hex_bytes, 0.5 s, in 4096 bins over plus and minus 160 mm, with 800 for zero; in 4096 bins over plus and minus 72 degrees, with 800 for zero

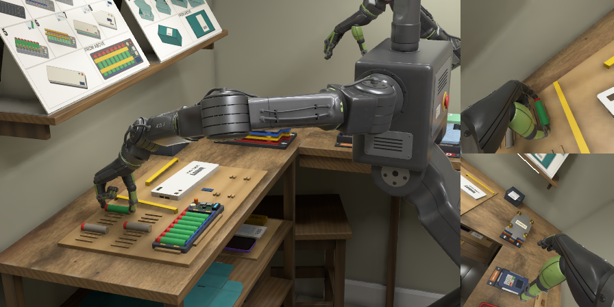R 330 454 2021, 0 100 0, -90 0 43, 96, tips 15 -12 123, 21 106 124, 4 106 125, -13 107 122, -28 104 102. L -294 690 1528, 0 100 0, 94 0 -35, 42, tips 15 -7 124, 15 -85 125, 7 -43 74, -10 -40 66, -21 -39 60. Base. Camera 721, -1 35 94, 100 3 0

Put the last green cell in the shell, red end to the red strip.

8028058018008008000008008008008008008008008008008008008008008008008278C075F7F5802800BD57FF7857F480A87D7F48007FF7B48027FB7B98077FF7C8800800800
